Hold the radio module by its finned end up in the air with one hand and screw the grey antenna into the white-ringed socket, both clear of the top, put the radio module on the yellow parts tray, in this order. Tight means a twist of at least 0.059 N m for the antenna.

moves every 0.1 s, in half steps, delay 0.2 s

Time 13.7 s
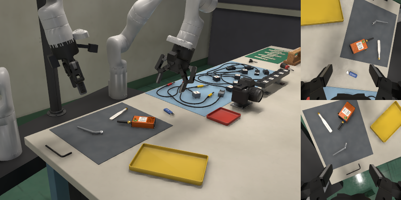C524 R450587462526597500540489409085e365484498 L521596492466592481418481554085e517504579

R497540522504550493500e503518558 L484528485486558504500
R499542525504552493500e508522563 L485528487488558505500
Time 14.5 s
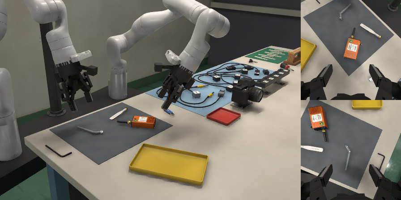C524 R449606472529594484461497408085e370494527 L514608486451587501495496600085e531527562

R501506504501508498500 L498506499
L500498500500500500500
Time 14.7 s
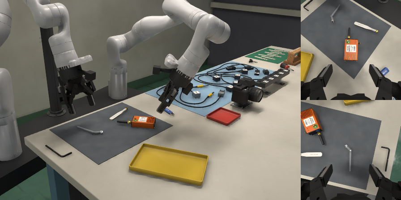C524 R448610474529594482447499415085e373498535 L513610485450587506513500599085e530533556

hold
hold
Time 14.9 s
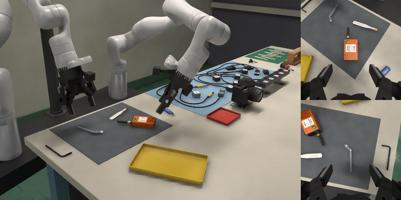C524 R448610474529594481446500416085e373500537 L513610485450587507514500599085e530535555

hold
R500506500500498500460 L497506501500500500483
R508534496500498500460 L485532502
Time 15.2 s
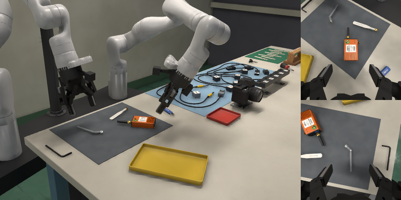C524 R448610474529594481446500416085e373500537 L513610485450587507514500599085e530535555

R514560490500498500460e566486477 L474556502
R514560490e567490479 L474560502
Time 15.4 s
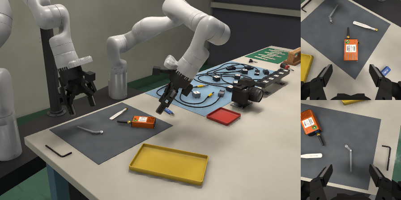C524 R448610474529594481447500415085e374499536 L513611485450587507514500599085e530535555

R508546494501500498460e548488473 L482544503
R503532497501500498464e533488475 L491530501
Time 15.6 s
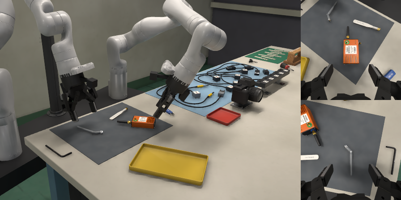C524 R450617473528594482447499415078e381498534 L510617485450586507514500599078e531535555

R503522497e523492480 L495524503
R501512498e512494487 L497514501
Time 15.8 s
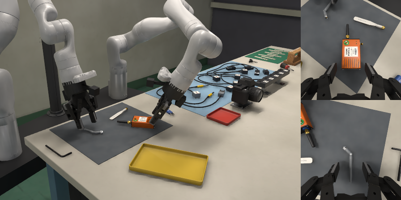C524 R451623472528594482447499415046e389497531 L507623486450587507514500599068e532536555

R500504500e502496492
Re499498496
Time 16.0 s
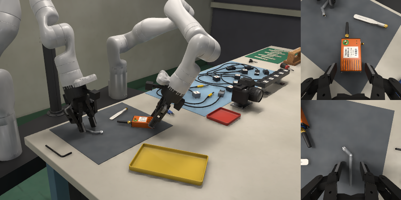C524 R452625472528594482447499415046e390496530 L507625486450587507514500599068e532537555

hold
hold
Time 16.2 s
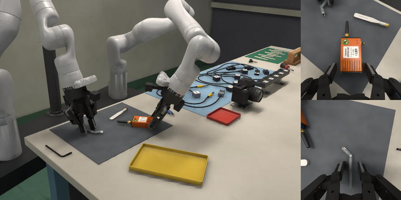C524 R452625472529594482448500415030e390496529 L507626486450587507514500599068e532537555

hold
R498500499500500500471 L500500500500500500460
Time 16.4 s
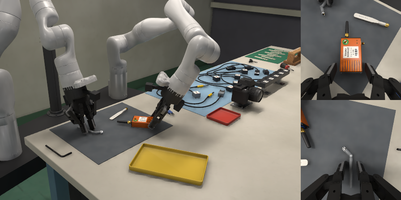C524 R452625472529594482448500415029e390496529 L507626486450587507514500599068e532537555

L500500500500500500460
L500500500500500500460
hold
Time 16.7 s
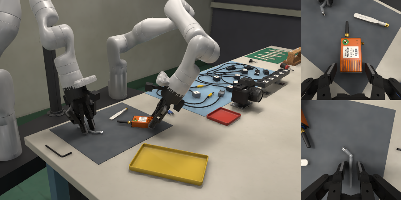C524 R451625472529594482447500415029e390496529 L507626486450587507514500599068e532537555

hold
L500500500500500500460
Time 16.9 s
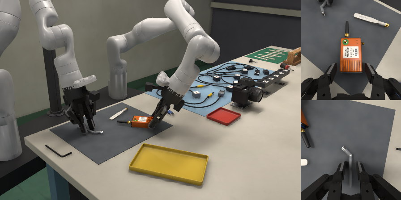C524 R451625472529594482448500415028e390496529 L507626486450587507514500599068e532537555

L500500500500500500460
L498500499500500500490
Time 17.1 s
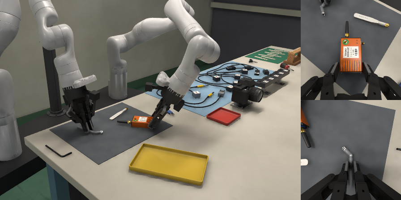C524 R451625472529594482448500415008e390496529 L507625486450587507514500599049e532537555

R502498501 L498492499500500500490
R502488501 L498476499500500500490
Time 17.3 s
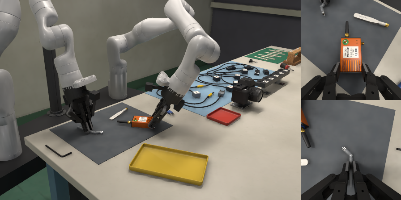C524 R451625472529594482448500415007e390496529 L507626486450587507514500599049e532537555

R503476499 L499456496497492501500
R503468497502502501500 L500442487497478503500
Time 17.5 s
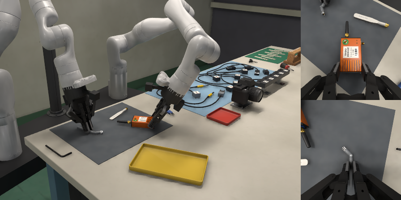C524 R451625472529594482447500415007e390496529 L507625486450587507514500599049e532537555

R510460495508506500500 L498442479496462507500
R516454490515512500500 L497452470493448510500
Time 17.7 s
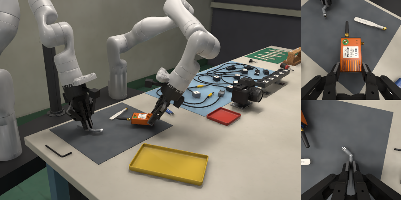C524 R451623472529594482447500415007e387496530 L507621485450586505512501599049e532534556

R524450484519516500500 L498464466490442512500
R529448480521518500500 L499470468490440512500
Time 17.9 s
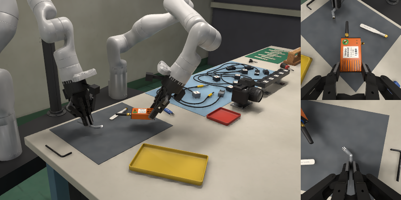C524 R453617471529595485445504417007e385495529 L506613482448585494493503600049e532527564

R533446475525520499500 L497472468491442510500
R538448472525520499500e541482450 L497474468491444510500e470438549
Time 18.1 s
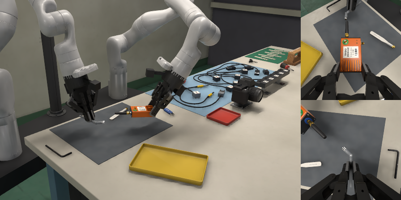C524 R455612470528595490440510421007e387493525 L506610478447582480471505595049e532522571

R541452471525520499500e547486450 L497476468491444510500e449432536
R542454473523518499500 L501476469491442510500e444436533
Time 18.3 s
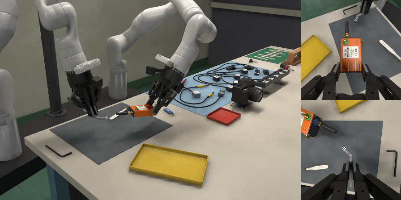C524 R459606467528596497434517427007e392491520 L505607475450580466451506587049e529515576

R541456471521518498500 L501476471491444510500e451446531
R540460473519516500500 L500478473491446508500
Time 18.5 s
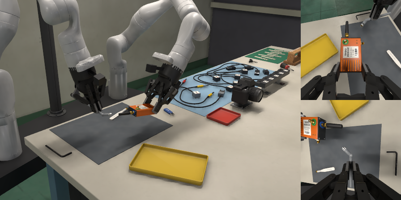C524 R464601464528596503428523434007e397490515 L505604471456577454433506574049e523509579

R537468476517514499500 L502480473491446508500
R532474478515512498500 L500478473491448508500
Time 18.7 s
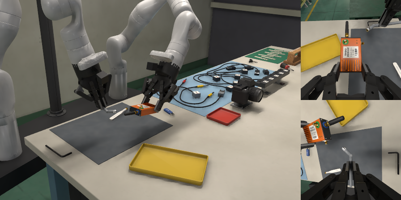C524 R467597462528596508425527439000e399490512 L505602469461574445422506563049e521506581

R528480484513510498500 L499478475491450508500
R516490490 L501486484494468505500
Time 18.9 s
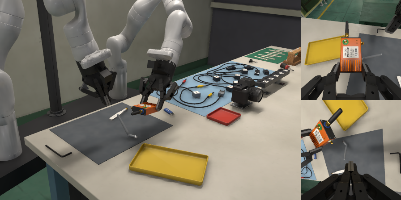C524 R471593459529595512422531445000e404490509 L505600466471572436411504545049e516502583

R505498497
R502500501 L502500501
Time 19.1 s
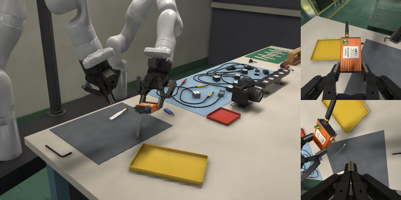C524 R474591457530594516420534450000e408491506 L505598463481569430404502528049e511499584

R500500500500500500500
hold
